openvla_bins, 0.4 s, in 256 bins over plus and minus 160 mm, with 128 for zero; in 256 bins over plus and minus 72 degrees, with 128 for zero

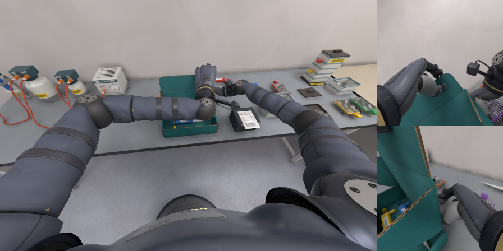R 75 -133 724, -61 67 42, -53 -74 42, 26, tips 15 27 124, 24 67 125, 6 67 125, -10 40 66, -22 39 59. L 84 -211 545, 4 -33 94, -10 94 33, 13, tips 15 -32 124, 24 -63 126, 7 -58 125, -10 -40 66, -21 -39 60. Base. Camera 584, 0 -59 -81

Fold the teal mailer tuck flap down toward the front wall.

128 128 128 128 128 128 69 128 128 128 128 128 128 128 128 128 128 128 128 128 128 128 129 136 128 139 127 129 6 128 121 126 128 130 127 127 130 127 128 128 127 128 128 127 128 128 128
